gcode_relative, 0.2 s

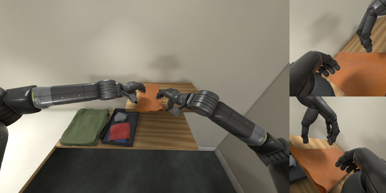R 484 -95 373, 40 24 -89, 76 45 46, 62, tips 15 8 124, 21 85 126, 4 85 125, -12 86 122, -27 88 109. L 536 29 383, 36 -24 -90, -75 50 -44, 62, tips 15 -8 125, 21 -85 125, 4 -85 126, -13 -86 121, -28 -88 109. Base. Head 0 35. Camera 80 0 707, 81 0 -58, 0 -100 0

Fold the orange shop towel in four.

T1 G91 G1 X-5.4 Y-2.3 Z-3.5 A0.1 B-0.4 C-0.3 S62.0
T2 G91 G1 X-23.5 Y3.7 Z-2.8 A-0.1 B-0.1 C1.3 S62.4
